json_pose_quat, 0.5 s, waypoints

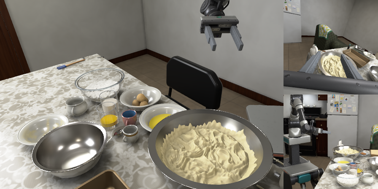R 430 180 303, -16 95 -26, 98 19 8, 73. Camera 511 952 561, 25 -84 -49, -97 -22 -10
{"arm": {"position": [0.430, 0.180, 0.303], "rotation": [0.447, -0.488, -0.627, -0.411], "gripper": 0.073}}

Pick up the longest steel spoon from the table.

{"arm": {"position": [0.497, 0.149, 0.227], "rotation": [0.389, -0.428, -0.763, -0.288], "gripper": 0.047}}
